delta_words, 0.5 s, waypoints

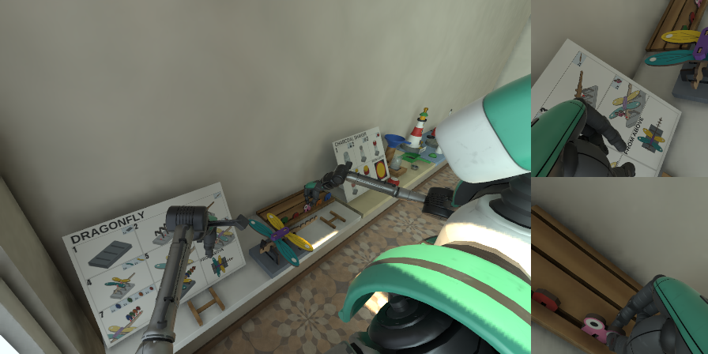R 227 647 866, 0 100 0, -63 0 77, 0, tips 15 40 124, 16 56 125, 6 44 68, -10 40 59, -21 40 54. L -124 506 457, 0 100 0, 5 0 -100, 6, tips 15 -32 124, 15 -62 126, 6 -44 74, -10 -40 66, -21 -39 60. Base. Camera 1498, 2 51 86, 100 -4 0

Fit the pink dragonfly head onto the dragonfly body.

R left 6 up 33 near 9 ccw 5 open 1t501511496i502490496m500501496r500501497l500501497 L right 0 tipaway 0 close 1t500500500i500500500m500500500r500500500l500500500
